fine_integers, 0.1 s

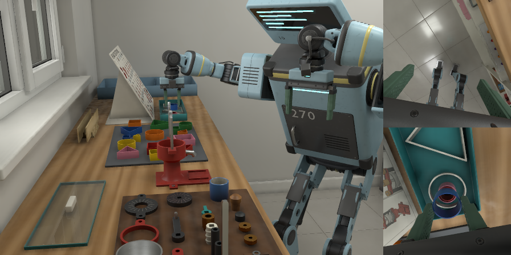R 126 -689 926, 1 0 -100, -70 71 -1, 47. L 421 99 1051, 0 0 -100, 0 -100 0, 110. Base. Camera 1476 542 1328, -74 -61 -28, -63 77 -2
12564,-68880,92609,-11934,28957,-36,4701,42057,9883,105116,31403,32,5,11000,0,0,0

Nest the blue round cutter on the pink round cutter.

12264,-69071,91809,-11966,28989,-59,4214,42090,9894,105082,31408,33,-6,11000,12,-12,0
